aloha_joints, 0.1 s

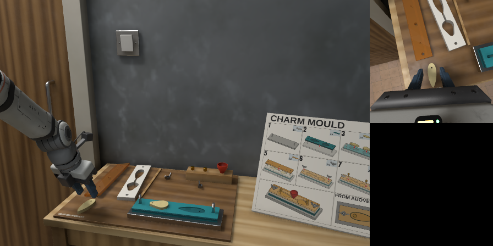R joints -33 4 126 -14 26 -155, 463 235 57, 40 14 -91, 32 -95 0, 42. Torso joints 321. Base. Camera 50 -509 498, 72 63 -28, 66 -75 0
[-0.578, 0.073, 2.196, -0.240, 0.460, -2.699, 0.38, 0.321, 0.000, 0.000, 0.000]

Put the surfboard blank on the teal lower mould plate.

[-0.577, 0.098, 2.221, -0.266, 0.411, -2.671, 0.38, 0.321, 0.000, 0.000, 0.000]
